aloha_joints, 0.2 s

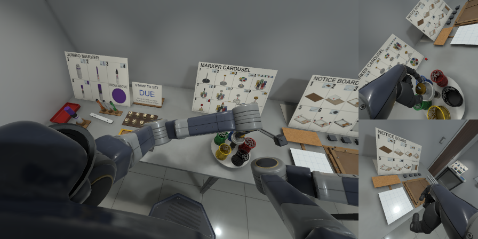R joints -1 50 57 113 -24 -99 -29, 421 -475 252, 14 2 -99, 74 -67 8, 22, tips 17 21 107, 17 72 108, 6 44 74, -10 40 66, -21 39 60. L joints -6 51 -56 91 16 -92 48, 471 -107 188, 0 0 -100, -95 32 0, 17, tips 6 -25 125, 23 -69 125, 6 -45 69, -10 -42 62, -21 -41 56. Torso joints 608. Base. Camera 102 27 681, 55 23 -81, 39 -92 0
[-0.108, 0.891, -0.984, 1.586, 0.282, -1.613, 0.829, 0.18, 0.006, -0.025, 0.125, 0.023, -0.069, 0.125, 0.006, -0.045, 0.069, -0.010, -0.042, 0.062, -0.021, -0.041, 0.056, -0.021, 0.873, 0.996, 1.977, -0.412, -1.726, -0.507, 0.23, 0.017, 0.021, 0.107, 0.017, 0.072, 0.108, 0.006, 0.044, 0.074, -0.010, 0.040, 0.066, -0.021, 0.039, 0.060, 0.608, 0.000, 0.000, 0.000]

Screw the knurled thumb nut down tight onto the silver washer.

[-0.108, 0.891, -0.983, 1.586, 0.282, -1.612, 0.829, 0.16, 0.015, -0.028, 0.123, 0.015, -0.066, 0.124, 0.006, -0.045, 0.069, -0.010, -0.042, 0.062, -0.021, -0.041, 0.056, -0.021, 0.873, 0.996, 1.976, -0.413, -1.725, -0.507, 0.23, 0.016, 0.021, 0.107, 0.016, 0.072, 0.108, 0.006, 0.044, 0.074, -0.010, 0.040, 0.066, -0.021, 0.039, 0.060, 0.608, 0.000, 0.000, 0.000]
